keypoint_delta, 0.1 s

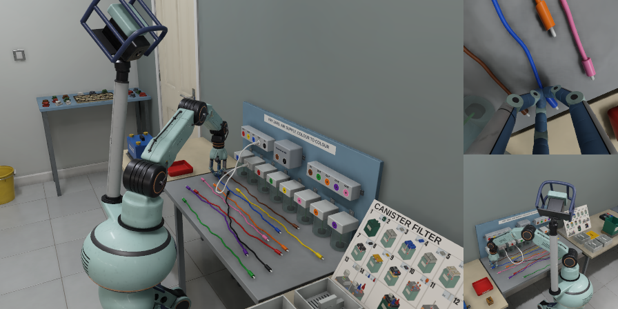R -67 851 1874, -1 100 -1, -84 -1 55, 0, tips 0 -2 147, 9 6 145, -6 4 148. Base. Camera 871, 0 37 93, 100 0 0

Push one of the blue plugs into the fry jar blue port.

R499478501549500468451499531t500535470i463477462m542475452 B500500500
